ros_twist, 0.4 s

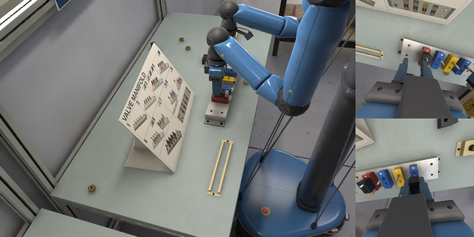R 371 -140 129, 0 0 -100, 2 -100 0, 26. L 364 67 140, 0 0 -100, 12 -99 0, 36. Base. Camera 147 945 953, 28 -62 -73, -94 -33 -9

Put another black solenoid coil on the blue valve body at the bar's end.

right_twist: {linear: {x: 0.002, y: 0.000, z: -0.027}, angular: {x: -0.01, y: -0.02, z: -0.02}}
right_gripper: {position: 0.000}
left_twist: {linear: {x: 0.000, y: 0.000, z: 0.000}, angular: {x: 0.00, y: 0.00, z: 0.00}}
left_gripper: {position: 0.036}
cmd_vel: {linear: {x: 0.000, y: 0.000}, angular: {z: 0.000}}
